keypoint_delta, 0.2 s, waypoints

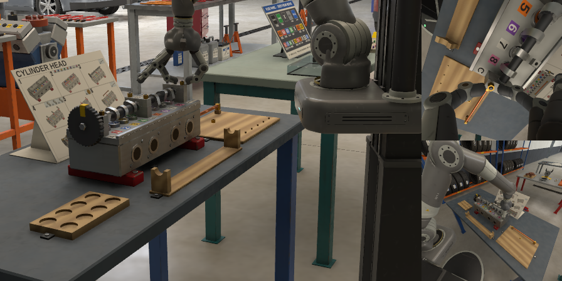R -96 418 2031, -5 100 0, -100 -5 0, 22, tips 0 -24 158, 30 125 157, 0 21 160, -30 125 156. Base. Camera 614, 0 29 96, 100 1 0

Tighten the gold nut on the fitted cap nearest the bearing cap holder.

R500502500491500504508501490t500505501i500500501m500496501r500500500 B500500500
